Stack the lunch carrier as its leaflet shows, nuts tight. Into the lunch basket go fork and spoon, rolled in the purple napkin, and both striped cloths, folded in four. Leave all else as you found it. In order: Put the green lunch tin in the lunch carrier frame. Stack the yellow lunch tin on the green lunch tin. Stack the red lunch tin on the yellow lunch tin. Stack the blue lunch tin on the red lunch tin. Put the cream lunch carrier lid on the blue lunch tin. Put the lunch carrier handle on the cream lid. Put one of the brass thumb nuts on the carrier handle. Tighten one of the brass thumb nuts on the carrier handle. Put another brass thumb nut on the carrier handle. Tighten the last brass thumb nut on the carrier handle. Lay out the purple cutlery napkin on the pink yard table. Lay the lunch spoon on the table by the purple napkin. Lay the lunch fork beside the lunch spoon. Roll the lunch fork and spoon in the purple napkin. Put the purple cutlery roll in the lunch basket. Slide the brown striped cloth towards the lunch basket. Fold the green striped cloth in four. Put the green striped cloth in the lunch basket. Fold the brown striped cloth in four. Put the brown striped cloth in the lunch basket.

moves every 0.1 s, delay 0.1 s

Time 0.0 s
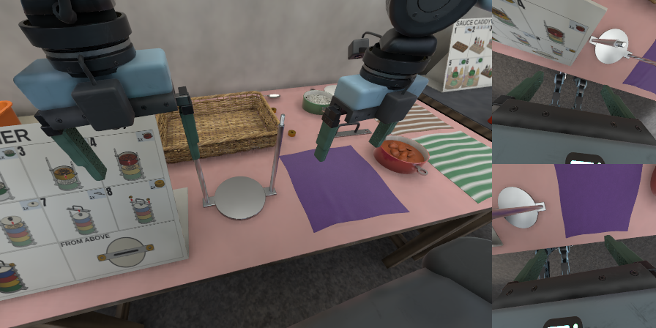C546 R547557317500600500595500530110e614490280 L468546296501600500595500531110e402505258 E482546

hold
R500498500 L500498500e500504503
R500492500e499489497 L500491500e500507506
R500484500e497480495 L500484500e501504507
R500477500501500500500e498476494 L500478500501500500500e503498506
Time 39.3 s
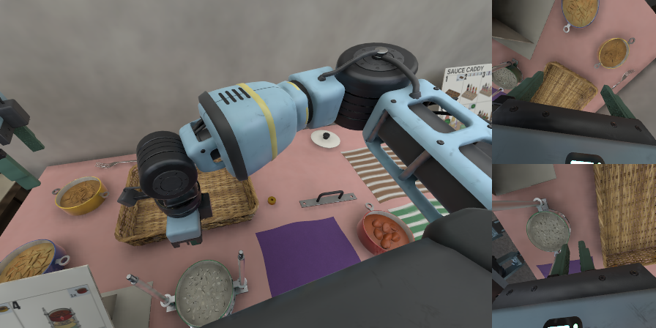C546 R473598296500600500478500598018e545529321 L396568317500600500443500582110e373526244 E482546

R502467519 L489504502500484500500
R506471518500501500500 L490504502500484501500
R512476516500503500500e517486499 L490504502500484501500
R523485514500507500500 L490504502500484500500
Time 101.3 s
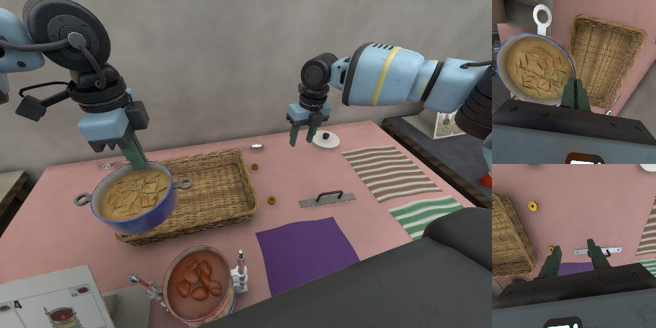C546 R544598370499600500595501531049e598533315 L451567315501600498480502598003e397505260 E482546

L530495485
L528495484
L524497481e509490499
L520499477
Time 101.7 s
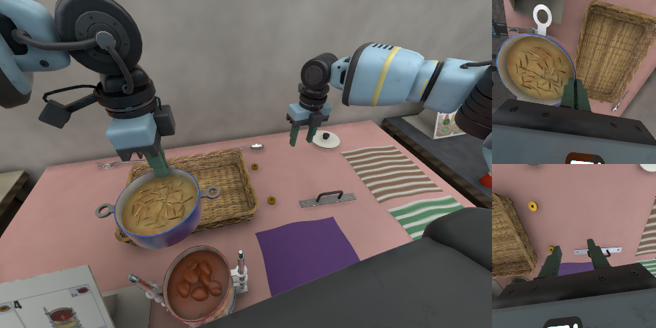C546 R544598370499600499595501531049e598533315 L464565309501600498479502598003e402502262 E482546

L516501472
L513502471499500499500
L511505473
L509509478
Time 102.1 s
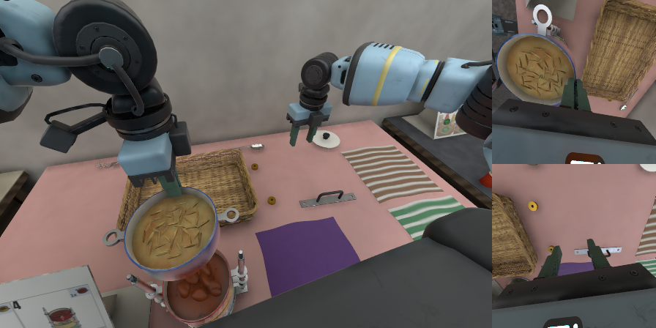C546 R544597370499600500595501531049e598532315 L471566297502600498479502598003e404498260 E482546

L506514485
L504517492e502502503
L502515496
L501511498
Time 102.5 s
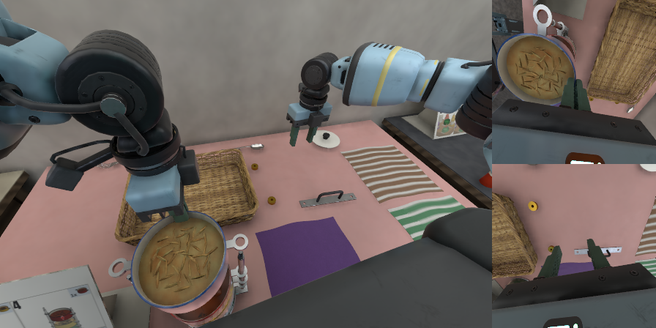C546 R544597370499600499595501531049e598532315 L474572290502600498479502598003e404499261 E482546

hold
hold
L500499500
hold
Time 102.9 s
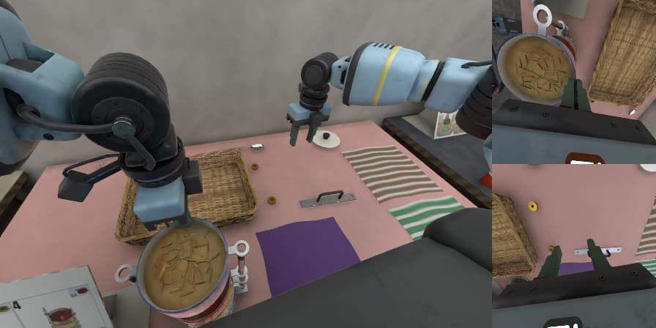C546 R544597370499600500595501531049e598532315 L475575290502600498479502598003e405499262 E482546

hold
L499501500
L499503500
L499505500
L500505500
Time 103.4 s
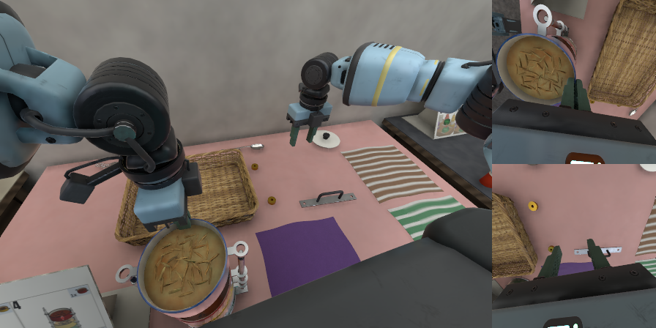C546 R544597370499600500595501531049e598532315 L474576290502600498479502598003e404500262 E482546

L500504500
L500504500
L500505500
L500505500
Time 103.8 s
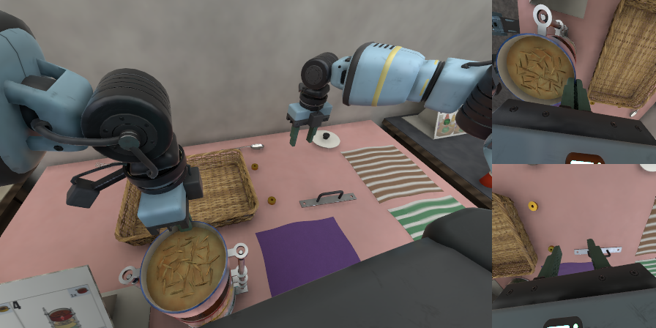C546 R544597370499600500595501531049e598532315 L474579290502600498479502598003e404501263 E482546

L500504499
L500504499
L500505500
L500505500
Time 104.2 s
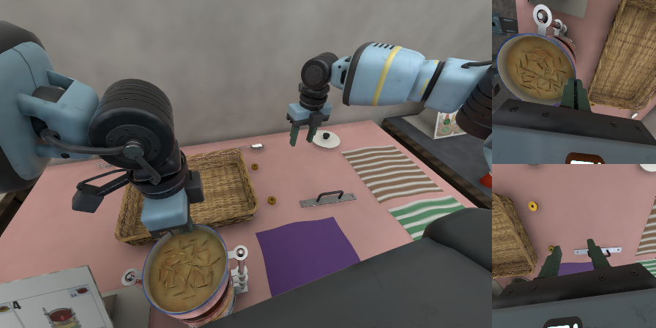C546 R544597370499600500595501531049e598532315 L474582290502600498479502598003e404502263 E482546

L500504499
L500504499
L500505500
L500505500
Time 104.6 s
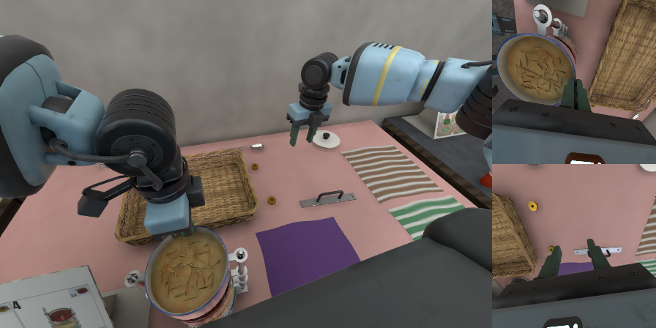C546 R544597370499600500595501531049e598532315 L474584290502600498479502598003e405503264 E482546

L500504500
L500504499
L500505499
L501505500
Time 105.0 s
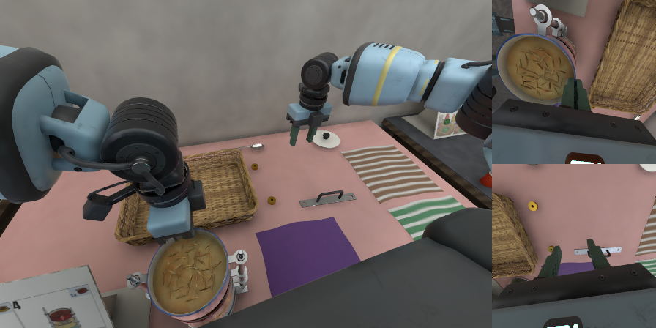C546 R544597370499600500595501531049e598532315 L474587290502600498479502598003e405505265 E482546

L501504500
L500504500
L500504499
L500504499e502500501
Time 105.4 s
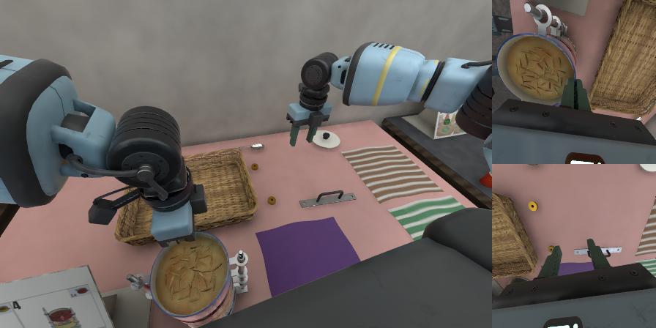C546 R544597370499600500595501531049e598532315 L474589290502600498479502598003e405506266 E482546

L500505500e503499501
L500505500e500501501
L500504500
L500504500
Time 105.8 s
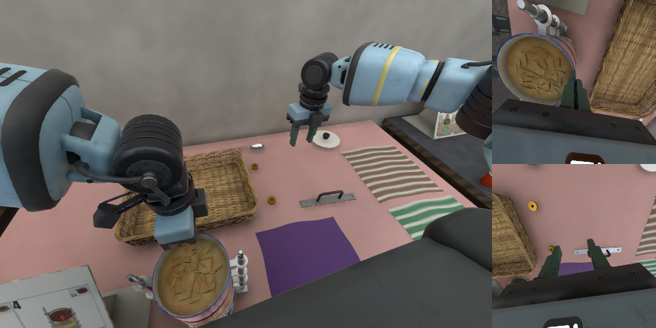C546 R544597370499600500595501531049e598533315 L474592290502600498479502598003e406506267 E482546

L500505499
L500505499
L500504500
L500504500
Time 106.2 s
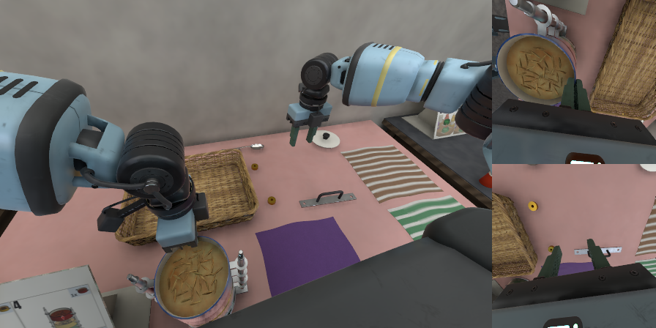C546 R544598370499600499595501531049e598533315 L474594290502600498479502598003e406508267 E482546

L500504500
L500499500
hold
hold
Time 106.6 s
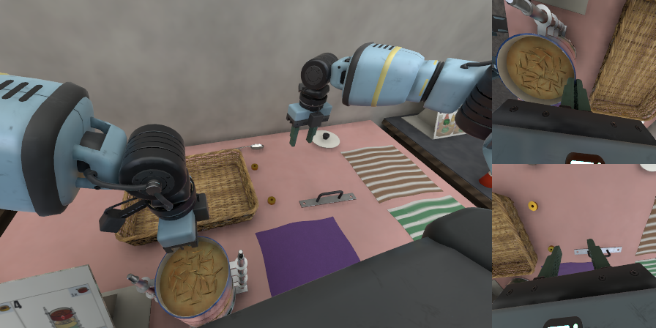C546 R544598370499600499595501531049e598533315 L474595291502600498479502598003e406508268 E482546

hold
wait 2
L500500499500500500515
hold
hold
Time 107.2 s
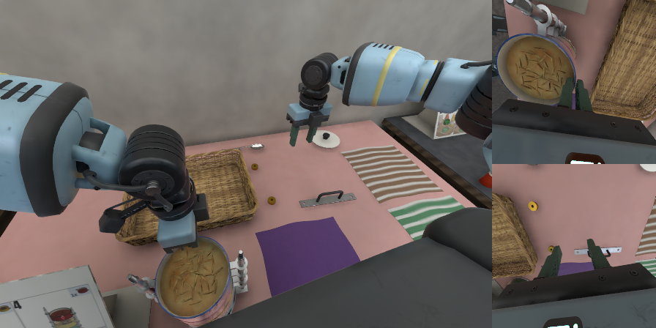C546 R544598370499600500595501531049e598533315 L474595290502600498479502598015e406508268 E482546

hold
hold
hold
R505501501500501500500 L500492500
R511502502500502500500 L500484500
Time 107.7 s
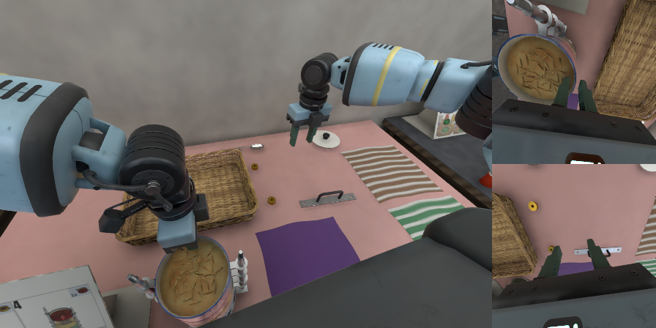C546 R544598370499600500595501531049e598533315 L474595290502600498479503598018e406508268 E482546

R517503503500503500500 L499476501
R521504503500504500500 L498470501
R524505504500505500500 L492468504
R526506505500506500503 L486469507
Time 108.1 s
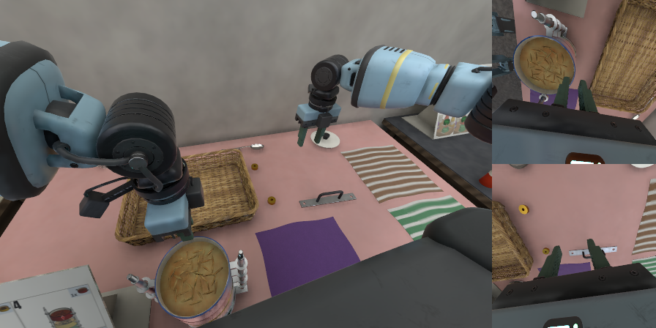C546 R552599372499600499597501526049e601534313 L473583291502600498479502598018e404504265 E482546

R526506505500506500500 L480472510501500501500
R526505505500505500500 L476475512e487491484
R526505504500505500500e510500494 L473477512501500501500
R526505504500506499500 L471479511501500501503
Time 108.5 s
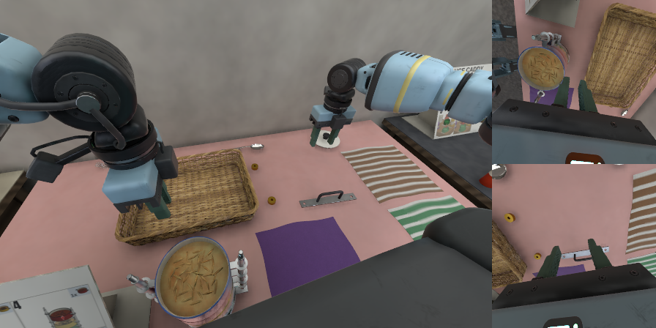C546 R564602374499600499598501518052e607536311 L464571295501600499479501598018e399500258 E482546

R526505505500506499500 L468483507500501501500
R526506505500505500500 L465489502500502500500
R527505505500505500500 L463493499500503500500
R526505504500505500500 L462495496500503501504
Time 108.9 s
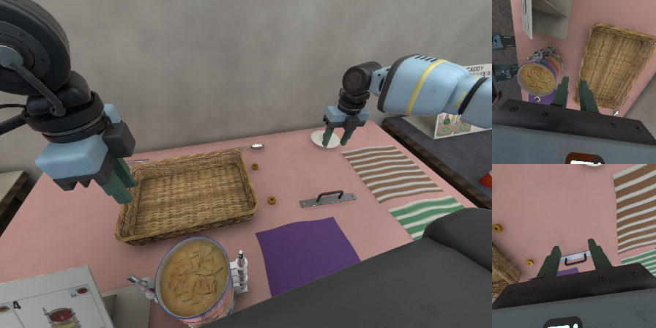C546 R576604375499600499600501509052e610537308 L449564298501600500481500598021e390501250 E482546

R526505504500505500500 L461496495500503501500e478506477
R526505505501506500500 L461497495500504500503e479507476
R526505505501506500500 L462497495500504500500e481508477
R527507504500505499503 L461497494500503500500e482510477
